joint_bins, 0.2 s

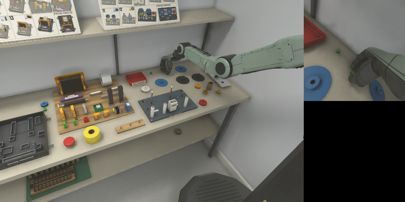R joints -13 42 43 3 -48 -6, 811 203 19, 1 0 -100, 95 30 1, 22, tips 19 36 149, 31 77 150, 8 76 150, -13 49 80. Torso joints 627. Base. Camera -263 606 747, 72 -21 -67, -23 -97 6

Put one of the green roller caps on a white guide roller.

128 128 129 128 128 128 37 128 131 128 128 125 128 128 126 128 128 128 128 128 128 128 128
